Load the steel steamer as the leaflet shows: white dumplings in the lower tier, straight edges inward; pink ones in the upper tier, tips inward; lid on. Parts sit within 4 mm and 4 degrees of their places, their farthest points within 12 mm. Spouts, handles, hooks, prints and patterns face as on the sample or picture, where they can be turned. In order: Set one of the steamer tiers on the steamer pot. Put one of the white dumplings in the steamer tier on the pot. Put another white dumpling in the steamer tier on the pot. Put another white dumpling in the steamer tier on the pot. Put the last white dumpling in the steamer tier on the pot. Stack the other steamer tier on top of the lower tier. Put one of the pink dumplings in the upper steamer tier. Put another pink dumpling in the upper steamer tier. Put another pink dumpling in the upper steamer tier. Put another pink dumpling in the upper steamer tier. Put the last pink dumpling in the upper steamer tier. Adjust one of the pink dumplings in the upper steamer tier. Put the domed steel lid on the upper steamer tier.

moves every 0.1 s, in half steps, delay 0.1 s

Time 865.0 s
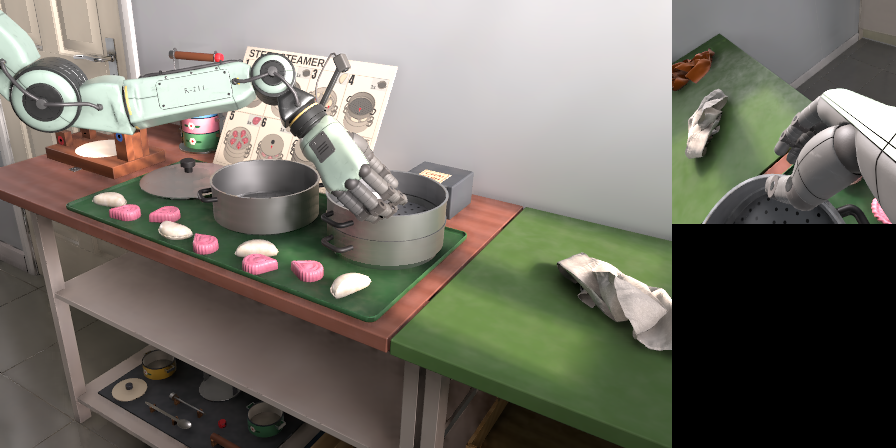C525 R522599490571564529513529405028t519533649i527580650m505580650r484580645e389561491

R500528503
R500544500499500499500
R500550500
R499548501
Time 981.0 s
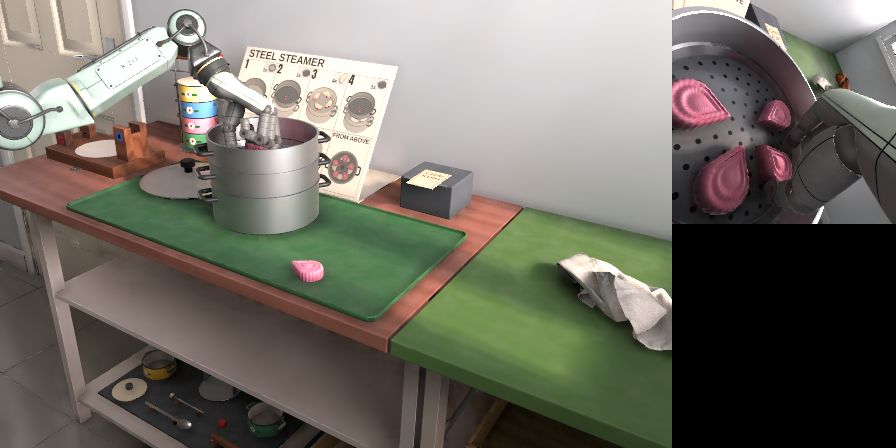C525 R458603538498595469600500491022t519527649i520584650m508553582r486550573e362574508

Rt501494500i500507500r500499505
Ri500504500m500500506r500499506
hold
hold
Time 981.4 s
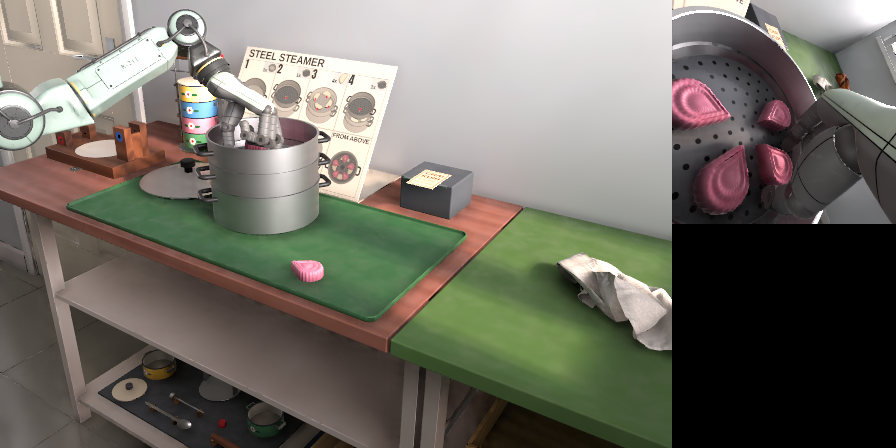C525 R458603538498595469600500491032t520521649i519592650m508553586r486549577e362574508

Rm499500502r500500501
hold
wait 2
R500488500
R500470500500498500500
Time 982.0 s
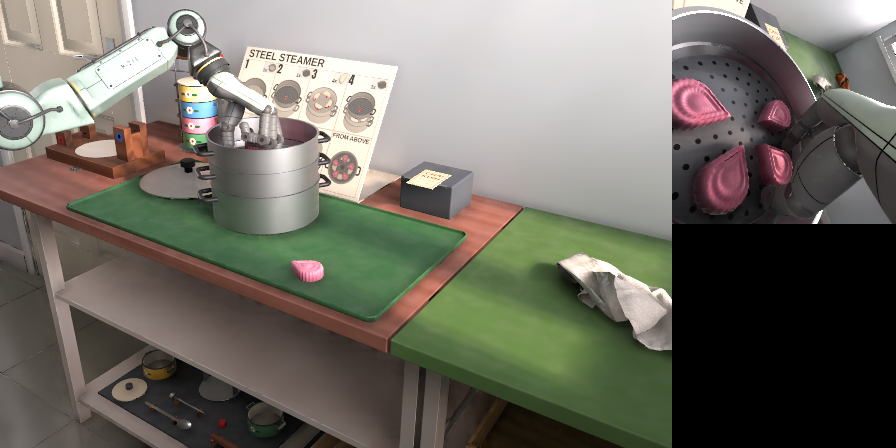C525 R458603538498595469600500491033t520520649i519592650m508553590r486549579e362574508

R500450497497490500500
R502434493493480501500
R511438479492472500500
R522460459492466500500
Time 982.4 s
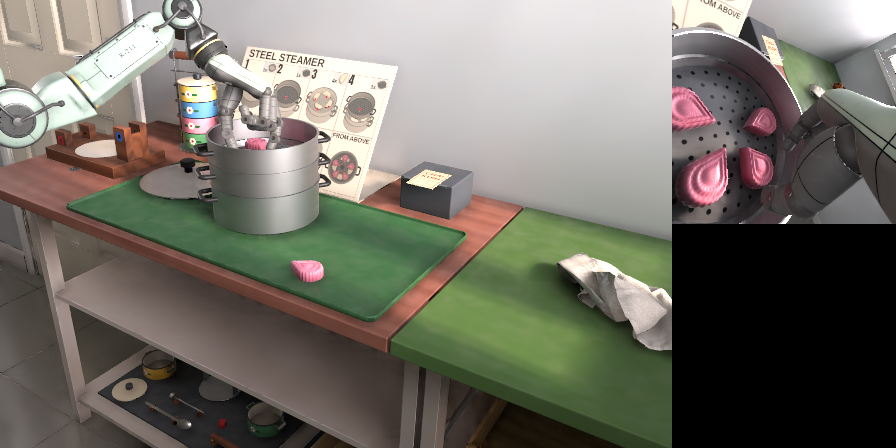C525 R459593538500594467600499500033t520520649i519592650m508553590r486549579e363573508

R533484438490466501500
R539496427490466498500
R540508425492464497500
R540518425492464497500
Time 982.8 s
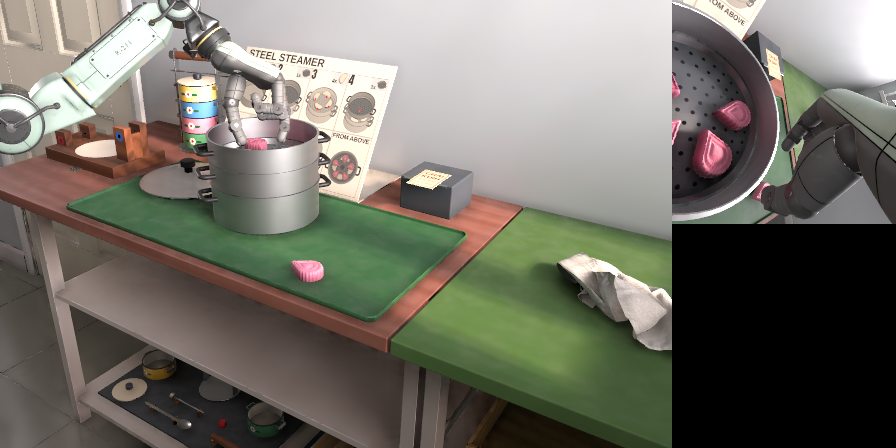C525 R466587525510592462597500526033t520520649i519592650m508553590r486549579e364574502

R537532431490466495500
R534544437490466495500
R528554442492466494500
R524566446492464494500
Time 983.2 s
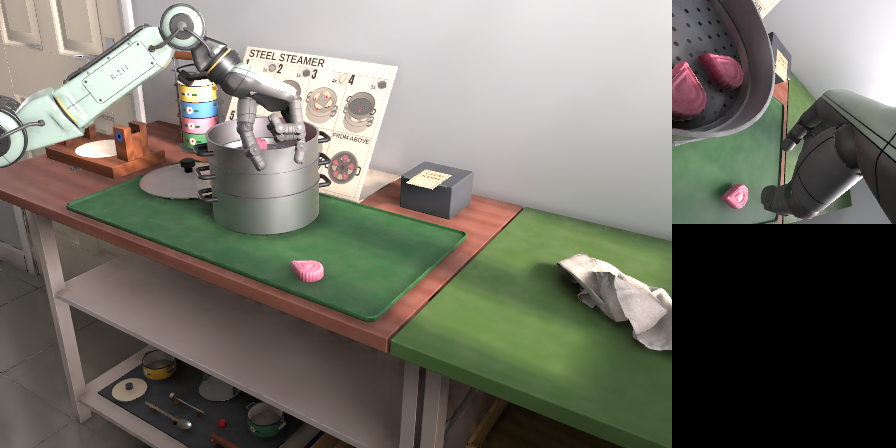C525 R475594510523589460586501551033t520520649i519592650m508553590r486549579e363576493

R524572449493464493500
R524578452493466493500
R522578453493466493500
R522576453495466491500
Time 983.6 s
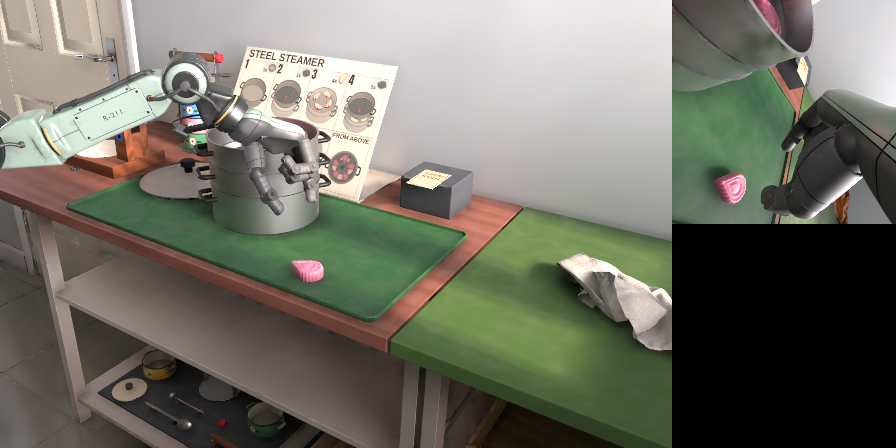C525 R482609498538585463569501572033t520520649i519592650m508553590r486549579e359578486

R518564460496470493500
R513546472497480494500
R508528485497488497500
R502512493499494499500
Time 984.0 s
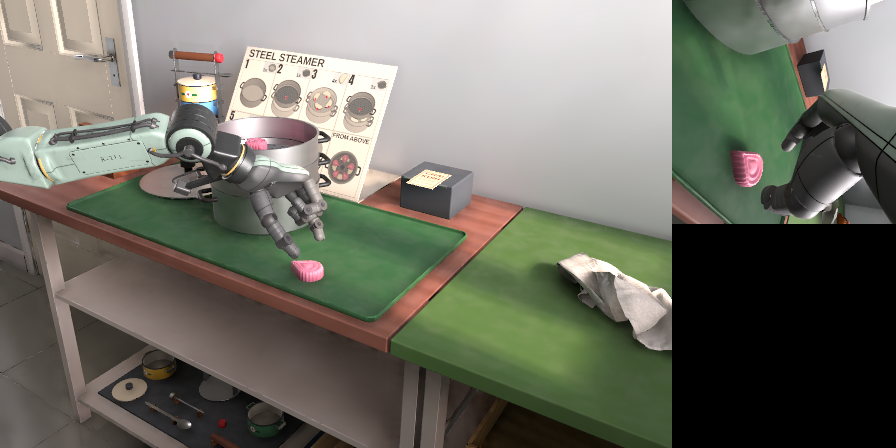C525 R486623490550581470552500585033t520520649i519592650m508553590r486549579e360578481

hold
hold
hold
R501512501t500498500i500502500
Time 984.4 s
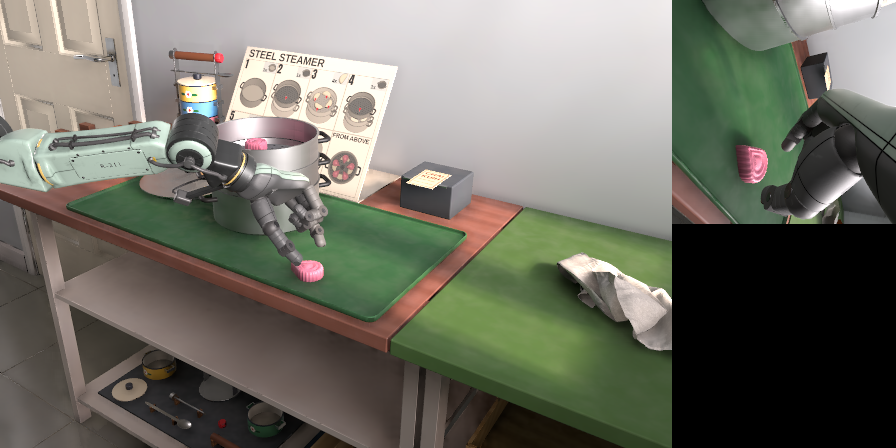C525 R487624489551581471550500587033t520520649i519592650m508553590r486549579e360578480

R501524501500502500500
R500528503
R499528501
R500524500
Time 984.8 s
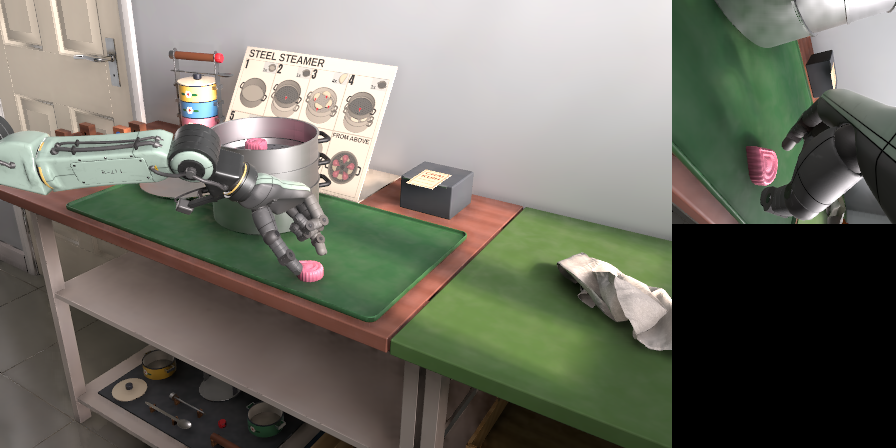C525 R487629489551581470551500586035t520519649i520594650m507553590r486549579e360578481

R500520500
R500512500
hold
hold
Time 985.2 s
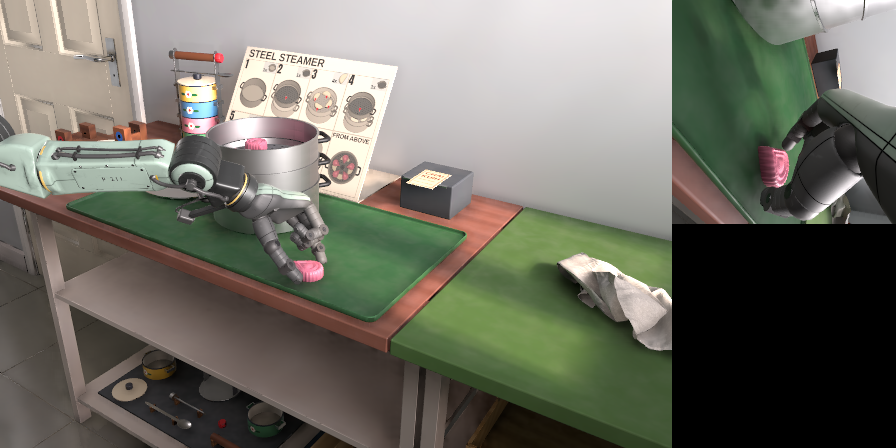C525 R487633489551581470551500586035t520519649i520594650m507553590r486549579e360578481

hold
Rt500504500i500496500
Rt500505500i500495500
Rt500505500i500495500
Rt500504500i500495500
Rt500504500i500495500
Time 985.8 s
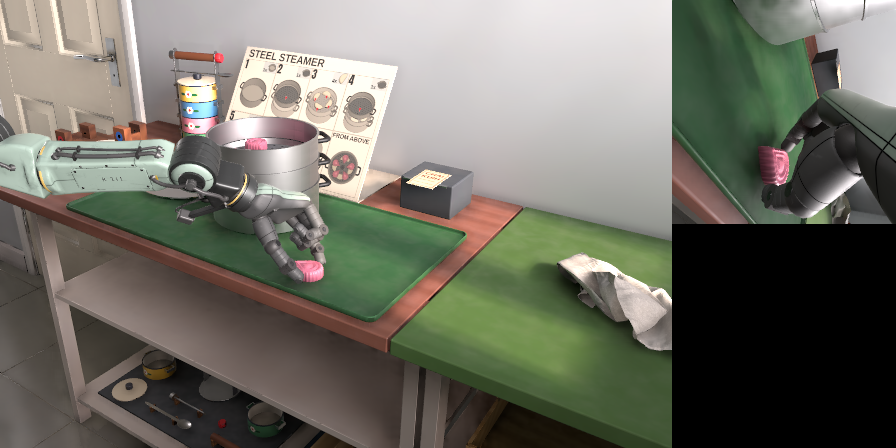C525 R487633489551581470551500586029t520523649i520590650m507553590r486549579e360578481

Ri500495500
Rt500504500i500495500
Rt500501500i500497500
Rt500505499i500494499m500500497r500500498
Rt500507498i500493498m500500496r500500496
R499490501t500509498i501491498
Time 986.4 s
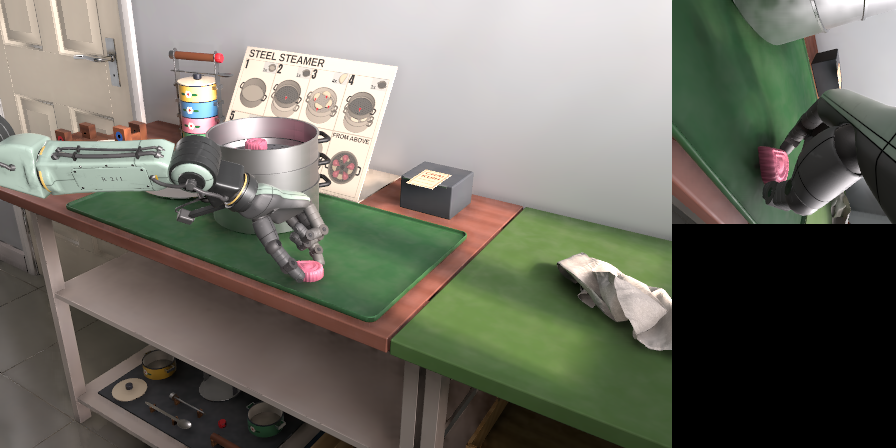C525 R487633489551581470551500586024t520526649i520586650m508553589r486549579e360578481

R500472503500498500500m500500496r500500497
R498452515500490500500m500500496r500500497
R493434534500478500500r500500497
R491422546500470500500t501507499m500500496r500501497
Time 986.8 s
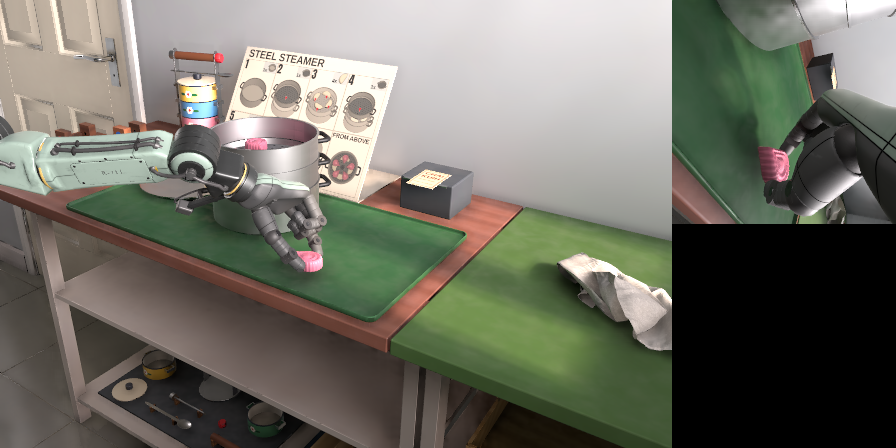C525 R487627491552581472548500588022t519527648i520584650m508553584r486549575e360578481

R490418552500468500500r500501497
R490416552499466501500m501500496r500501497
R489416553500466503500
R490414555501466501500m500500497r500501497
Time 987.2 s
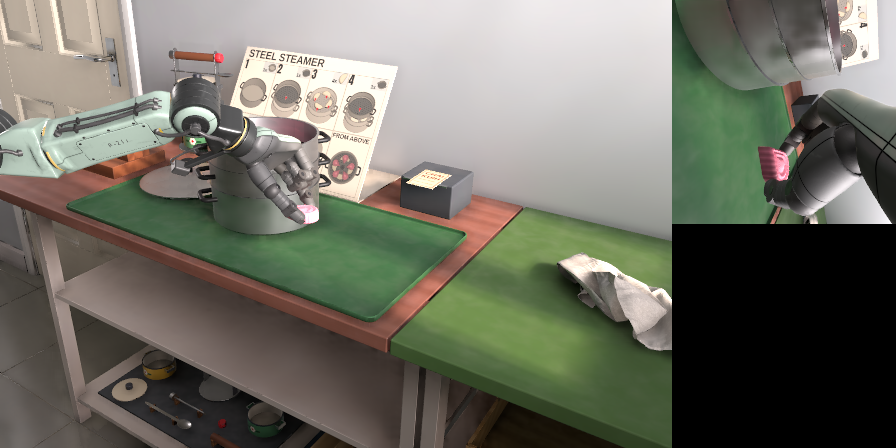C525 R484609502557580484526501597020t520528648i520583650m508553579r486550571e364577481

R490416555501466501500
R490420555501466501500m500501498r500501498
R490430558501464501500
R490446566501464501500
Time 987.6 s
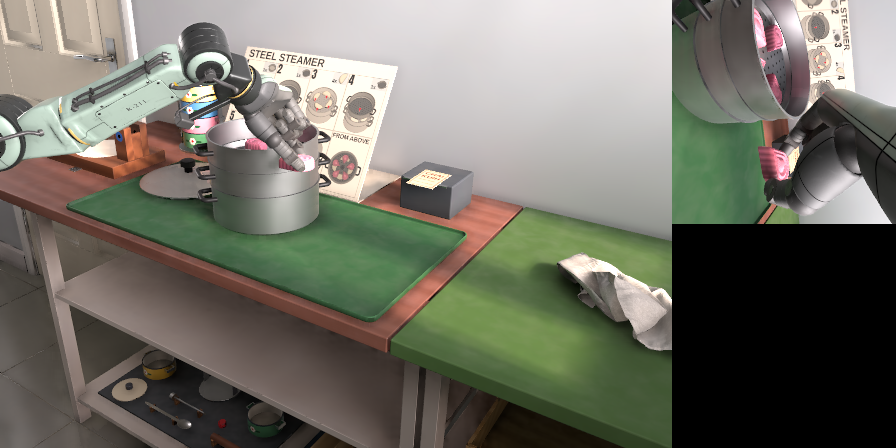C525 R482591515559581499500501600020t520529648i520582649m508553576r486551568e372573483

R489468575501464501500
R486492580500464500500
R484514587500464500500
R486528589501466501500
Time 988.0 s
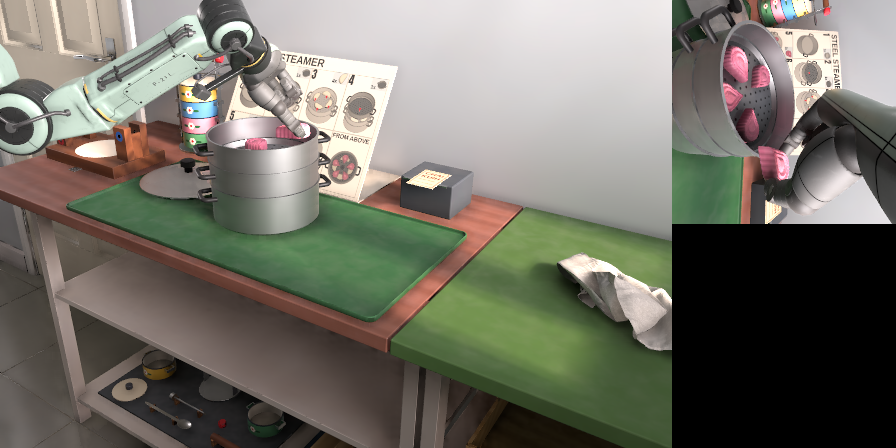C525 R480583529557581514476501597020t520529648i520582649m508554576r486551567e380568487

R486536589501466501500
R486538586500468500500
R486538580500470500500
R488530565501474499500
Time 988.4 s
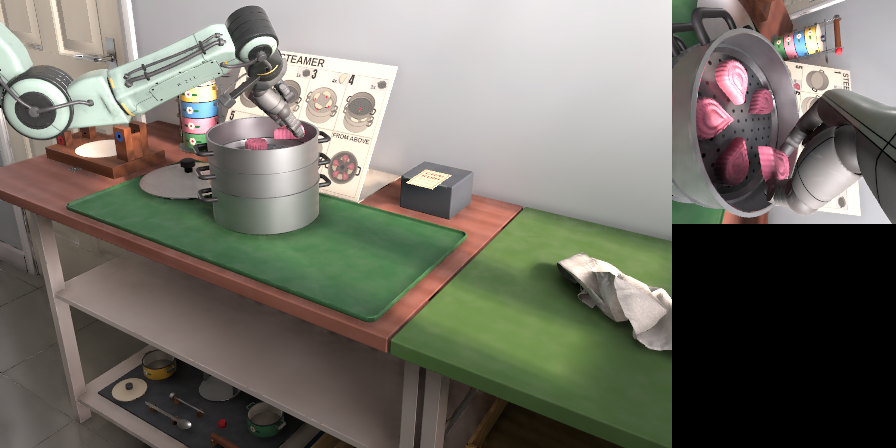C525 R476591552551581529449501586019t520529648i520582649m508554576r486551567e385564494

R492522545501482499500
R496510525501490501500
R497504508
hold
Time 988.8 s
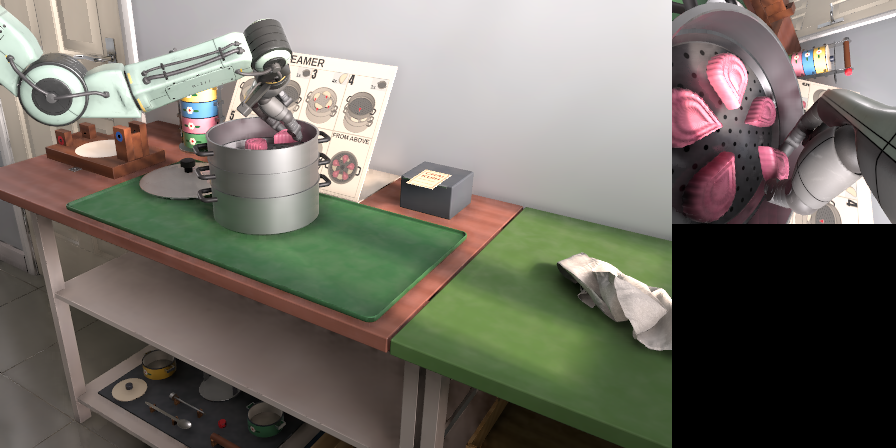C525 R474596563546581537437501578019t520529648i520582649m508554576r486551567e388560499

hold
hold
R500516500
R501530501
